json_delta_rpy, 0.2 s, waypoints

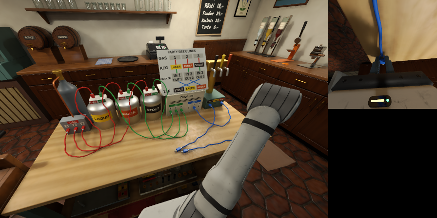R 364 -621 825, 1 -50 -86, 100 2 0, 15. Base. Camera 8 128 1396, 78 -20 -60, -24 -97 0

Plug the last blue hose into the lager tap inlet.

{"arm": {"position": {"x": 17.4, "y": 7.3, "z": 41.5}, "rotation": {"roll": 0.0, "pitch": 0.0, "yaw": 4.3}, "grip": 0.00}, "base": {"forward": 0.1, "left": 0.0, "turn_left": 0.0}}
